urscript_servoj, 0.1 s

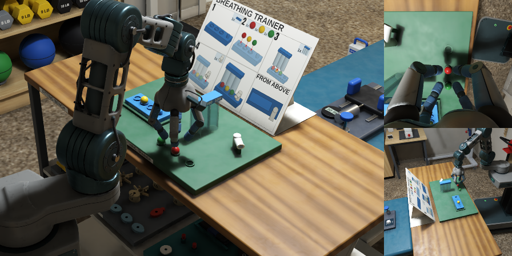R joints 9 -36 12 116 0 52 -117, 525 126 87, 0 0 -100, -80 60 0, 40, tips 0 -30 158, 29 0 158, 0 29 157, -30 0 157. Torso joints 534. Camera -203 -1054 1035, 46 69 -56, 84 -54 2
servoj([0.1571, -0.6253, 0.2073, 2.0221, 0.0021, 0.9122, -2.0343])
rq_move(192)
set_thumb([0.000, -0.030, 0.158])
set_index([0.029, 0.000, 0.158])
set_middle([0.000, 0.029, 0.157])
set_ring([-0.030, 0.000, 0.157])
set_torso([0.534])

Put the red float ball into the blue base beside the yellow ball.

servoj([0.1548, -0.6269, 0.2254, 2.0305, 0.0033, 0.8860, -2.0315])
rq_move(196)
set_thumb([0.000, -0.028, 0.157])
set_index([0.026, 0.000, 0.156])
set_middle([0.000, 0.027, 0.156])
set_ring([-0.028, 0.000, 0.156])
